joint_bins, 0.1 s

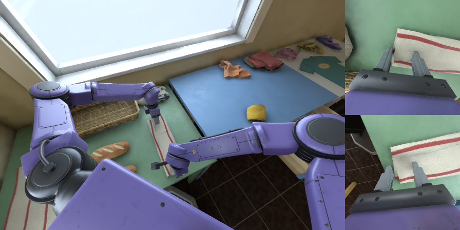R joints 101 -4 63 115 67 70 -40, 256 79 812, 3 3 -100, 65 76 4, 49. L joints 87 68 72 108 61 84 -24, 452 307 810, -3 -3 -100, -65 -76 5, 49. Torso joints 732. Base. Head 26 54. Camera 116 32 1437, 52 25 -81, 44 -90 0

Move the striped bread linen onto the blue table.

128 128 128 128 128 128 128 133 128 128 128 127 128 128 128 133 128 128 128 128 128 128
